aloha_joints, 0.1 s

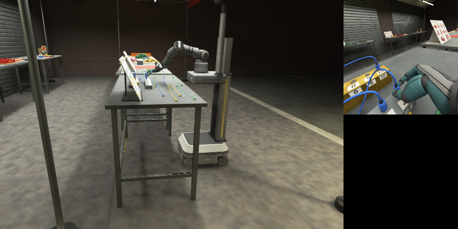R joints 156 -70 122 109 155 50 -47, 578 -185 882, 67 38 -64, 47 -88 -3, 3, tips 13 29 104, 14 50 105, 6 38 53. Torso joints 577. Base. Camera 682 2098 1203, -15 -94 -31, -99 15 2
[2.728, -1.224, 2.126, 1.908, 2.698, 0.876, -0.816, 0.03, 0.013, 0.029, 0.104, 0.014, 0.050, 0.105, 0.006, 0.038, 0.053, 0.577, 0.000, 0.000, 0.000]

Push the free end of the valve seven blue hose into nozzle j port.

[2.728, -1.224, 2.126, 1.908, 2.699, 0.876, -0.816, 0.01, 0.014, 0.037, 0.101, 0.014, 0.042, 0.102, 0.006, 0.038, 0.054, 0.576, 0.000, 0.000, 0.000]
